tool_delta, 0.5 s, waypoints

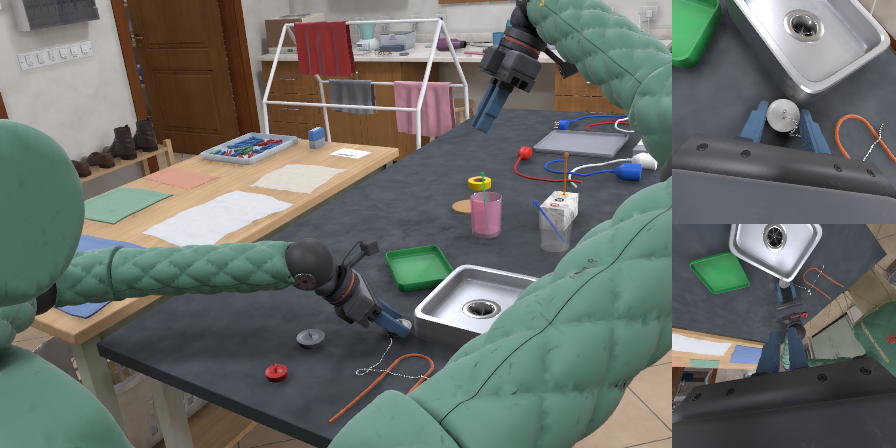R 212 282 1045, -50 86 -7, 14 0 -99, 13. L 49 628 1011, 69 71 13, 18 0 -98, 43. Camera 646, -4 39 92, 99 10 0

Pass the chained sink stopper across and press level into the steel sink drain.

R477500517 L550499442499500501492
